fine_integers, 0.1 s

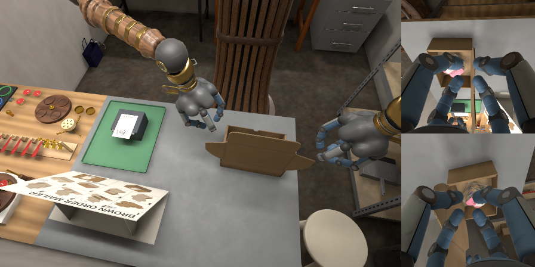R 643 -112 222, 2 33 -94, -51 81 28, 29, tips 0 -24 179, 24 0 179, 0 24 179, -24 0 179. L 714 259 245, -3 -26 -97, 73 66 -20, 30, tips 0 25 178, 25 0 179, 0 -24 178, -25 0 179. Base. Camera 1058 -45 862, -49 -12 -86, -18 98 -4
64310,-11241,22209,-7867,28907,4910,2936,0,-2449,17897,2398,-13,17877,-11,2446,17883,-2401,-6,17875,71387,25929,24471,12095,27903,-3863,2962,0,2482,17850,2486,-16,17899,32,-2440,17831,-2475,3,17862,0,0,0

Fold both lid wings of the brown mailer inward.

66499,-12270,23649,-10010,28034,5263,3032,0,-2507,17948,2431,-13,17904,-11,2500,17907,-2436,-7,17903,72085,25305,24484,11970,27620,-4726,2967,0,2503,17858,2472,-15,17901,33,-2466,17816,-2513,4,17879,-6,-3,-4
